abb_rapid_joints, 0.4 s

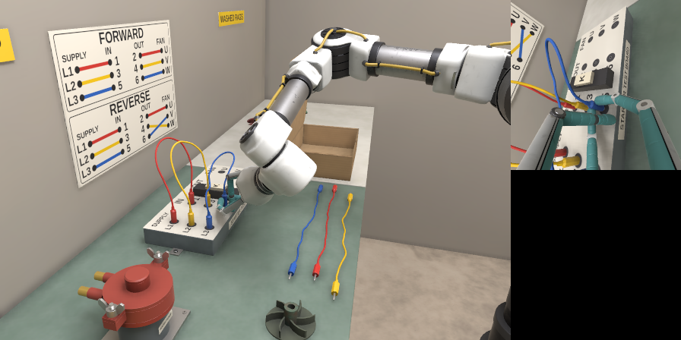R joints 101 23 -112 106 -136 102 119, 631 -158 67, 64 -52 -57, -50 28 -82, 20, tips 0 28 181, 11 -2 197, -10 -3 197. Torso joints 287. Base. Camera 313 638 514, 27 -88 -40, -96 -29 0
MoveAbsJ [101.0,22.6,-111.7,105.8,-136.2,101.9,119.3], vmax, fine, tool0;
g_MoveTo 20.0;
Set_thumb [0.0,28.2,180.7];
Set_index [10.8,-2.0,197.5];
Set_middle [-9.6,-2.6,196.7];
Set_torso [287.4];
Set_base [0.0,0.0,0.0];

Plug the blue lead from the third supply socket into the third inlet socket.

MoveAbsJ [100.9,22.6,-111.8,105.6,-136.2,101.8,119.3], vmax, fine, tool0;
g_MoveTo 25.6;
Set_thumb [0.0,29.0,180.6];
Set_index [18.9,2.9,196.5];
Set_middle [-16.6,1.4,194.7];
Set_base [0.1,0.0,0.0];
